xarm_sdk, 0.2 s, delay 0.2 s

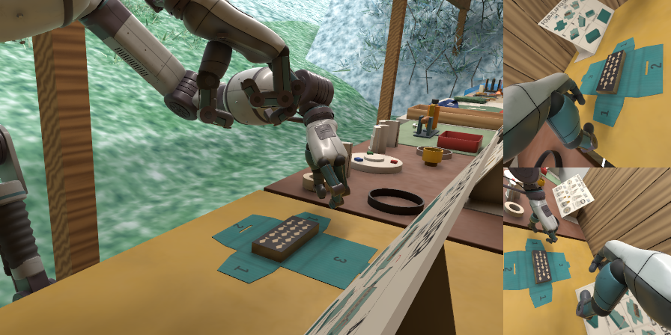R 718 101 234, 19 -6 -98, 67 74 8, 30, tips 24 23 134, 24 93 137, 9 55 93. L 710 398 38, 18 7 -98, -72 69 -8, 30, tips 23 -23 134, 24 -93 136, 9 -54 93. Base. Camera 1030 -337 335, -55 78 -28, 81 59 5
right.set_servo_cartesian([718.3, 101.3, 234.5, 175.5, 10.3, 137.2])
right.set_gripper_position(216)
right.move_thumb(24.2, 23.3, 134.5)
right.move_index(24.4, 93.1, 136.7)
right.move_middle(8.7, 54.8, 92.9)
left.set_servo_cartesian([709.7, 397.6, 37.9, -175.4, 10.1, -132.8])
left.set_gripper_position(214)
left.move_thumb(23.4, -23.3, 134.4)
left.move_index(24.1, -93.3, 136.3)
left.move_middle(8.5, -54.0, 93.1)
base.move(0.0, 0.0, 0.0)

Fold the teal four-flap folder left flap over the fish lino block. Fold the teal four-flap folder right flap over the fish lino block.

right.set_servo_cartesian([719.1, 101.7, 182.7, 175.3, 10.2, 137.1])
right.set_gripper_position(217)
right.move_thumb(24.5, 22.5, 134.9)
right.move_index(24.4, 93.3, 136.8)
right.move_middle(8.7, 54.8, 92.8)
left.set_servo_cartesian([710.6, 397.2, 31.2, -175.4, 10.2, -132.8])
left.set_gripper_position(212)
left.move_thumb(23.5, -23.3, 134.3)
left.move_index(24.0, -93.5, 136.3)
left.move_middle(8.5, -54.1, 92.5)
base.move(0.2, -0.1, 0.0)
